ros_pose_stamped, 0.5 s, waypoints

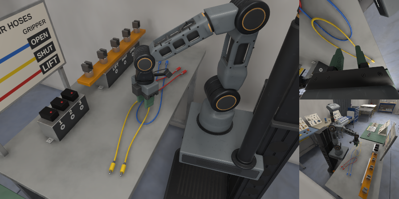R 338 116 976, 3 3 -100, -83 55 -1, 35. Base. Camera 122 696 1551, 24 -70 -68, -96 -29 -4
pose: {position: {x: 0.3381, y: 0.1162, z: 0.9759}, orientation: {x: -0.473, y: 0.881, z: 0.006, w: 0.018}}
gripper: {position: 0.0345}
base: {forward: 0.0000, left: 0.0000, turn_left: 0.000}

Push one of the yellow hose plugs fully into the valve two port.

pose: {position: {x: 0.3890, y: 0.3000, z: 0.9537}, orientation: {x: -0.707, y: 0.707, z: 0.022, w: 0.025}}
base: {forward: 0.0001, left: 0.0000, turn_left: 0.000}
